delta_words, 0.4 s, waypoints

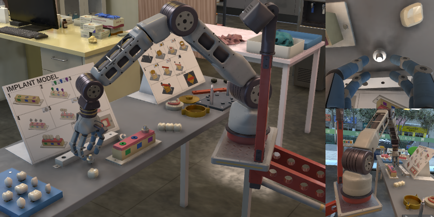R -268 783 1545, -10 99 9, -63 0 -77, 39, tips 18 -28 147, 18 27 146, -18 27 146, -18 -28 146. Base. Camera 826, 0 37 93, 100 0 0

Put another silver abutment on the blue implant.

R down 16 tipaway 0 close 17t500511500i500490500m500490500r500510500 B500500500
